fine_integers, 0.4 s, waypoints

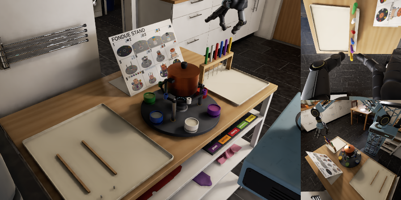R 637 -595 272, 5 0 -100, 99 -11 5, 33, tips 0 -29 176, 30 122 159, 0 27 178, -30 125 157. Camera 71 637 727, 55 -61 -57, -74 -67 0
63684,-59549,27175,23166,20739,634,3345,0,-2942,17570,3034,12218,15926,0,2733,17806,-3034,12510,15665

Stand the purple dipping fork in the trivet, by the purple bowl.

64497,-60985,24112,23066,20657,586,3402,0,-2944,17546,3034,12518,15634,0,2713,17774,-3034,12513,15686
